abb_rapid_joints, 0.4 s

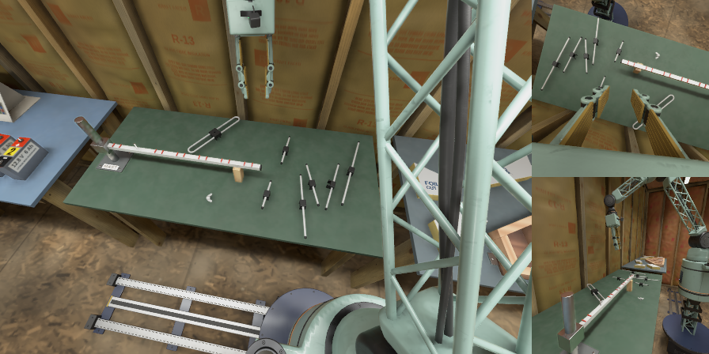R joints -29 35 93 3 64 18, 672 368 342, -19 -6 -98, -16 99 -3, 56. Torso joints 163. Base. Camera 48 223 799, 54 10 -84, 18 -98 0
MoveAbsJ [-28.8,34.6,92.6,2.6,64.5,18.2], vmax, fine, tool0;
g_MoveTo 55.7;
Set_torso [163.0];
Set_base [0.0,0.0,0.0];

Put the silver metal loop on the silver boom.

MoveAbsJ [-24.6,35.2,94.5,19.9,61.7,15.8], vmax, fine, tool0;
